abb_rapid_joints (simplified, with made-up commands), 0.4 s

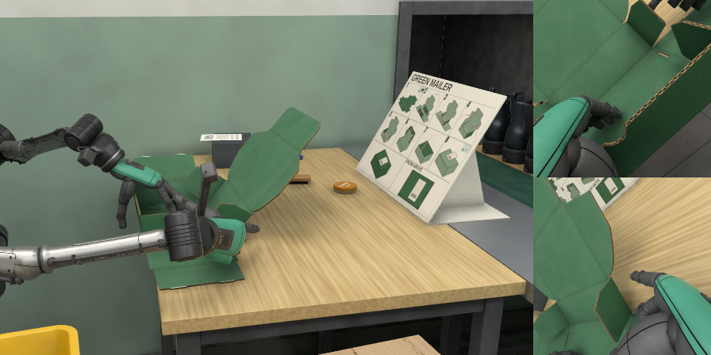R joints 11 16 11 90 80 -69 27, 514 -183 812, -2 98 -18, 93 -4 -36, 96, tips 41 -30 113, 24 130 111, 6 40 64, -10 38 59, -22 38 55. L joints 20 21 -48 117 -3 -75 40, 432 2 761, 9 -2 -100, -96 26 -9, 96, tips 15 8 123, 21 -106 124, 4 -107 125, -12 -107 121, -28 -103 103. Torso joints 226. Base. Camera 231 -1189 1211, 34 89 -29, 93 -36 0
T_ROB_R: MoveAbsJ [11.2,16.0,10.6,90.3,79.5,-69.0,26.9], v10, fine, tool0;
T_ROB_R: g_MoveTo 96.0;
T_ROB_R: Set_thumb [40.9,-29.9,113.1];
T_ROB_R: Set_index [23.8,129.5,111.1];
T_ROB_R: Set_middle [5.5,40.5,63.6];
T_ROB_R: Set_ring [-10.0,37.8,59.0];
T_ROB_R: Set_little [-22.0,37.6,54.7];
T_ROB_L: MoveAbsJ [20.2,21.0,-48.4,117.0,-2.7,-74.9,39.6], v10, fine, tool0;
T_ROB_L: g_MoveTo 96.0;
T_ROB_L: Set_thumb [15.3,8.2,122.7];
T_ROB_L: Set_index [21.3,-105.7,124.2];
T_ROB_L: Set_middle [4.0,-106.7,125.2];
T_ROB_L: Set_ring [-12.2,-106.7,121.5];
T_ROB_L: Set_little [-27.7,-103.4,102.8];
Set_torso [226.4];
Set_base [0.0,0.0,0.0];

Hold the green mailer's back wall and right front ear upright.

T_ROB_R: MoveAbsJ [12.1,12.9,5.1,91.0,75.5,-65.0,28.7], v150, fine, tool0;
T_ROB_R: Set_thumb [40.9,-31.6,112.4];
T_ROB_R: Set_index [23.7,129.5,111.2];
T_ROB_R: Set_middle [5.5,40.4,64.0];
T_ROB_R: Set_ring [-9.9,37.0,59.5];
T_ROB_R: Set_little [-21.6,37.8,54.7];
T_ROB_L: MoveAbsJ [20.5,20.7,-48.2,115.9,-1.4,-75.6,39.1], v20, fine, tool0;
T_ROB_L: g_MoveTo 95.7;
T_ROB_L: Set_thumb [15.1,8.0,122.7];
T_ROB_L: Set_index [21.3,-105.7,124.4];
T_ROB_L: Set_middle [4.0,-105.3,126.3];
T_ROB_L: Set_ring [-12.2,-106.9,121.4];
T_ROB_L: Set_little [-27.9,-104.6,101.8];
Set_base [0.1,0.0,0.0];
